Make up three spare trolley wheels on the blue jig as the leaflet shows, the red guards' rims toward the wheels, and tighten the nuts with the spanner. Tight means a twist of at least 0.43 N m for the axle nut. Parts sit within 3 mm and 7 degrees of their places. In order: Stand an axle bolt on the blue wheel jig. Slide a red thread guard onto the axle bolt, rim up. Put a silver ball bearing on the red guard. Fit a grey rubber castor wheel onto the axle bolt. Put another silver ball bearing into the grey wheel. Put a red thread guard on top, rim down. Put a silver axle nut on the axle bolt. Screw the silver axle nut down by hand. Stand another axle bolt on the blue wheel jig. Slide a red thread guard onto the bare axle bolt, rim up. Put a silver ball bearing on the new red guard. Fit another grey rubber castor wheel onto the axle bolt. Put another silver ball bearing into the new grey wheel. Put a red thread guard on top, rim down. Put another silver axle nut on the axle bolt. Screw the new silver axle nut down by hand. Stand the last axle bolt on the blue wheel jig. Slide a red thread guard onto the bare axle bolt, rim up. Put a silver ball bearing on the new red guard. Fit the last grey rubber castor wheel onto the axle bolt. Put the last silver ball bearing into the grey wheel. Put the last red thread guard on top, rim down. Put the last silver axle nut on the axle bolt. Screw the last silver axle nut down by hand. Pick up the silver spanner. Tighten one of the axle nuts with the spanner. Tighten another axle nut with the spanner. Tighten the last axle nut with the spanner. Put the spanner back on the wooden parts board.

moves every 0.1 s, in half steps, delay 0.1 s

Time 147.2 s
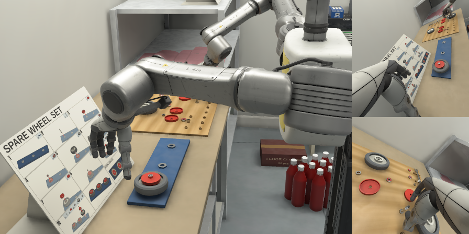C524 R518664678500600500424500565016t516528623i518574624m507547580r489544571e603565695 L464619458500600500555500417104t509510633i525388635m506387635r489387631e556562399

R502510501
R503502499
hold
hold
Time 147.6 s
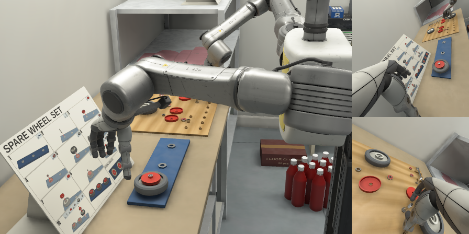C524 R519666678499600500424500565016t516528623i518574624m507547580r489544571e602566695 L465619458500600500555500417104t509510633i525388635m506387635r489387631e556562399

Rt500502500i500498500
Rt501506500i500495500
hold
Rt501506500i501495500
Rt501506500i501495500
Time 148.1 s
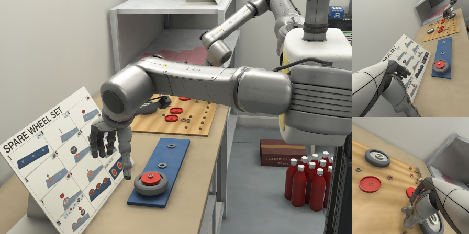C524 R518666678500600500424500565008t517534623i518569624m507547580r489544571e602566695 L464619458500600500555500417104t509510633i525388635m506387635r489387631e556562399

Rt501506500i501495500
Rt501506500i500495500
Rt501506500i500495500
Rt501506500i500495500
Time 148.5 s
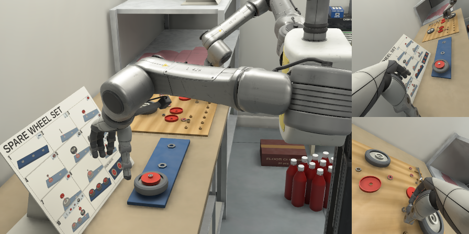C524 R518666678499600500424500565000t518541623i519563624m507547580r489544571e602566695 L464619458500600500555500417104t509510633i525388635m506387635r489387631e556562399

Rt500502499i500498499
Rt500504498i501496497m500500499r500500499
Rt501507497i502493496m500500496r500500497
Rt500507497i501493497
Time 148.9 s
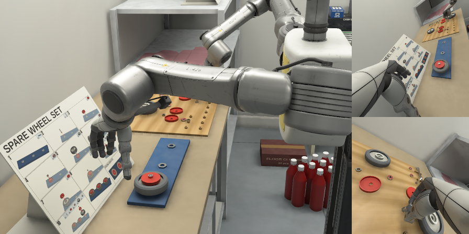C524 R518666678500600500424500565000t518543622i519562623m507547578r489544570e602566695 L464619458500600500555500417104t509510633i525388635m506387635r489387631e556562399

Rt501507497m500500497r500500497
Rt501507497m500500497r500500497
Rt500506498m500500497r500500497
hold
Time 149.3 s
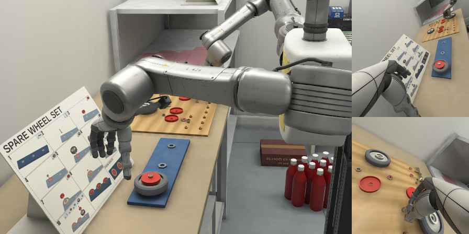C524 R518666678500600500424500565000t518543622i519562624m507547574r489544566e602566695 L464619458500600500555500417104t509510633i525388635m506387635r489387631e556562399

R503496499t500506498m500500497r500501497
R503486499
R500476496t500506498m500500497r500501497
R496472476
